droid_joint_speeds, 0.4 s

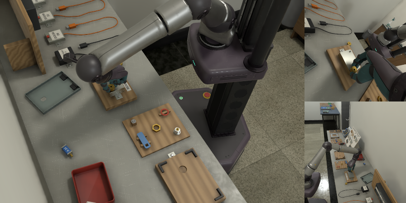R joints -47 48 -27 64 3 104 151, 492 216 62, 0 0 -100, -63 -78 0, 17, tips 15 30 124, 23 62 124, 6 63 125, -10 40 63, -21 39 57. Torso joints 591. Base. Camera 526 983 1013, -14 -58 -80, -99 16 6

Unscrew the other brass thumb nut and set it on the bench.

[-0.32, -0.47, 0.14, 0.76, -0.91, -1.02, -1.20, 0.98, -0.002, 0.002, -0.001, -0.001, -0.002, 0.002, -0.002, -0.003, 0.000, 0.000, 0.000, -0.007, -0.001, 0.000, -0.007, 0.000, 0.000, 0.000, 0.000]
